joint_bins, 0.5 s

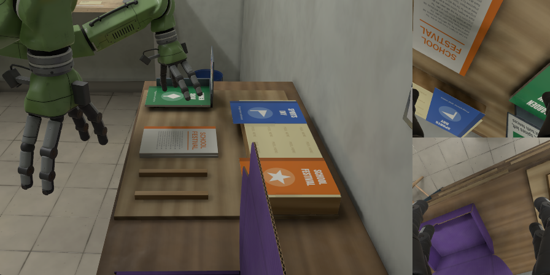R joints -11 18 88 11 67 -156 -12, 568 -105 266, 0 0 -100, 0 100 0, 126, tips 18 -74 147, 18 74 147, -18 74 147, -18 -74 147. L joints 40 2 60 51 57 -126 -34, 513 485 122, 29 -5 -96, -70 67 -25, 126, tips 19 89 137, 18 -89 138, -18 -89 137, -18 89 137. Torso joints 772. Base. Camera 969 -575 644, -29 81 -50, 94 34 2

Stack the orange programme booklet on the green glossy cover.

128 128 128 128 128 128 128 255 128 128 128 128 128 128 128 128 128 128 128 128 86 149 122 102 115 94 113 255 128 128 128 128 128 128 128 128 128 128 128 128 128 128 128 128
